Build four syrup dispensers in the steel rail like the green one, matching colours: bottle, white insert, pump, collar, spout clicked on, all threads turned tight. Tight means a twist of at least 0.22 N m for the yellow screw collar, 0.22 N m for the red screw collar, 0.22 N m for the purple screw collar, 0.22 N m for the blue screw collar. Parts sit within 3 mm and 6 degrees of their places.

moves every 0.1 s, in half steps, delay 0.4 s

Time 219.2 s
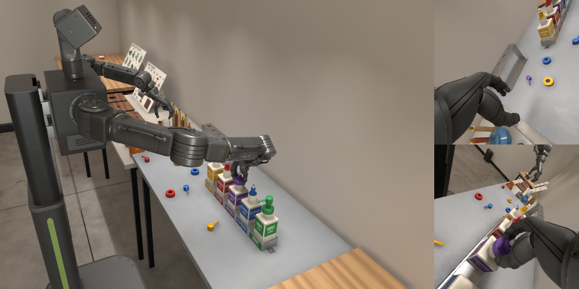C527 R527668509500600500448500585035t512515605i520562606m506562606r491534555l482533550e483605451 L441656628500600500400500505045t512489604i520432605m505432606r492466555l482467550e346601647

R499500494500626498500t502515497i499490498r500500498l501500498
R499500496502616499500r500500498
R496500499502606499500r500500498l500500498
R496500499502602499500
R496500499502600499500r500500498l500500498
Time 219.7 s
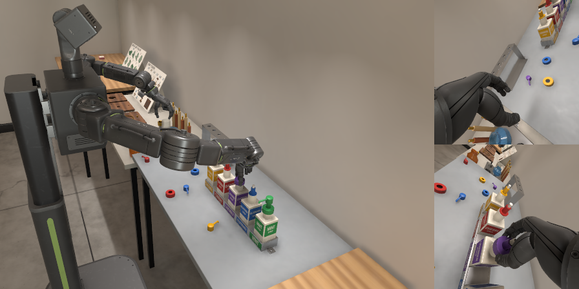C527 R527669509500600498518502598032t512517604i520562605m505562605r492534553l483533548e476600437 L441656628500600500400500505045t512489604i520432605m505432606r492466555l482467550e346601647

R497500497502608499500
R499500498500618498500
R499500498500628498500m500492498r500501498l500501499e531506551
R499500498499632498500
R499500498499608498500
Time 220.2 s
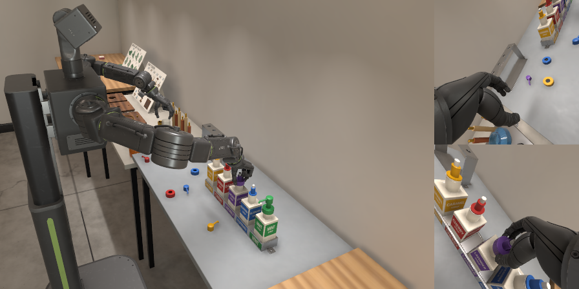C527 R527669508499600499581501559032t512517604i520562605m505561605r492533550l482533545e474597434 L441657629500600500400500505045t512489604i520432605m505432606r492466555l482467550e346601647

R499500498499568498500
Rr500501499l500501499
hold
hold
hold
